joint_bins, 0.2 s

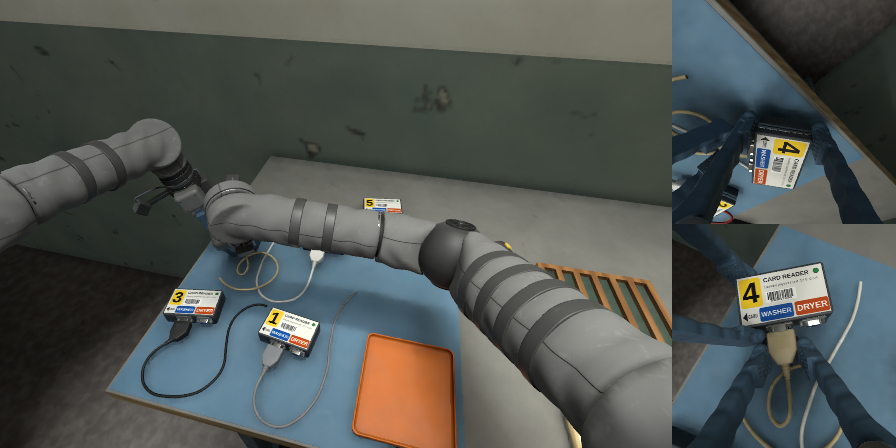R joints 66 6 -77 81 65 -96 -90, 642 86 886, 53 10 -84, 20 -98 0, 30. L joints 86 22 -98 54 126 -82 156, 700 136 889, 7 -24 -97, 98 22 1, 59. Camera 101 -17 1432, 71 -15 -68, -20 -98 0

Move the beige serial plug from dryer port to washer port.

127 130 128 133 131 122 135 1 128 128 128 128 128 128 128 102
